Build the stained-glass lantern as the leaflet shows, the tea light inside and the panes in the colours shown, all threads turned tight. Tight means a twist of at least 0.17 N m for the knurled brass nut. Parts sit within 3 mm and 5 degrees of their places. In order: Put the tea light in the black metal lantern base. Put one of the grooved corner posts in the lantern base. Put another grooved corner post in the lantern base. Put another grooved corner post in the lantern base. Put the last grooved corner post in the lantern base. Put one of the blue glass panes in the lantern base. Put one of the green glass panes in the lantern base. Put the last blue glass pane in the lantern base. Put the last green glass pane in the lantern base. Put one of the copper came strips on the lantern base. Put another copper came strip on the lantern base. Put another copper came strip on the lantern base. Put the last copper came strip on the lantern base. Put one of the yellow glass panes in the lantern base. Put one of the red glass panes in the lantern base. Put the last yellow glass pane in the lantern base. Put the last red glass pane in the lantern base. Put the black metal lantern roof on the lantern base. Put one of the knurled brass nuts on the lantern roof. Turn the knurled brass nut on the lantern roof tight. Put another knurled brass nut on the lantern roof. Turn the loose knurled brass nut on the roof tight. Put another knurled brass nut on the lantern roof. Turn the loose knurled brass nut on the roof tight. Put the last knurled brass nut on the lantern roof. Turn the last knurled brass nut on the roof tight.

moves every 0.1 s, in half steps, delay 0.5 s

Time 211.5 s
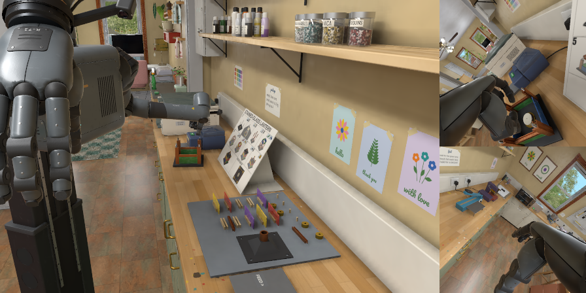C519 R459528333500600500518500402096t517487622i529606623m506607625r482607621e367499369 L476621657485599508513510401007t517471608i525437609m506456575r487460567e402571594

L565500386494522498500
L565502386494522498500
L565504386494522500500
L563506388494520500500e557520488
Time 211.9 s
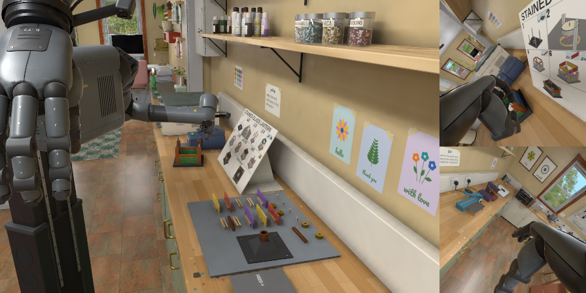C519 R459528333500600500518500402096t517487622i529606623m506607625r482607621e367499369 L490619632487599507496507400007t517471608i525437609m506456575r487460567e405574592

L565508388496522498500e559518486
L563510388496522498500e562520478
L563514390496520498500e564520472
L563516390496520498500e566520468
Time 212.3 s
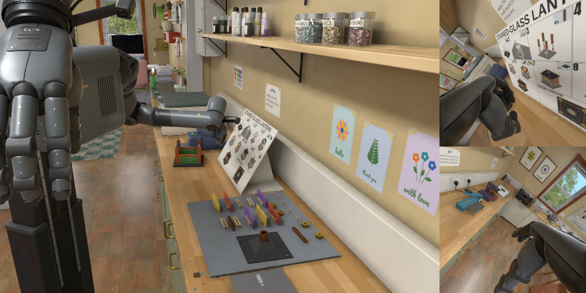C519 R459528333500600500518500402096t517487622i529606623m506607625r482607621e367499369 L504619608490599506480504402007t517471608i525437609m506456575r487460567e415579590

L563518390494522498500e566518464
L563520388494522498500
L561522390496522498500
L561526390496522496500
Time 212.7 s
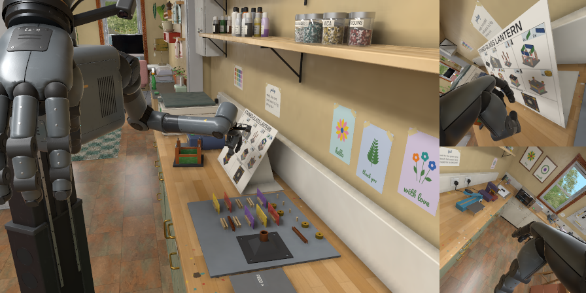C519 R459528333500600500518500402096t517487622i529606623m506607625r482607621e367499369 L517621583492600505464502407007t517471608i525437609m506456575r487460567e428583586

L561530392496522496500
L561534394496522496500
L561536394496522498500e558500442
L561540394496522498500e558496440
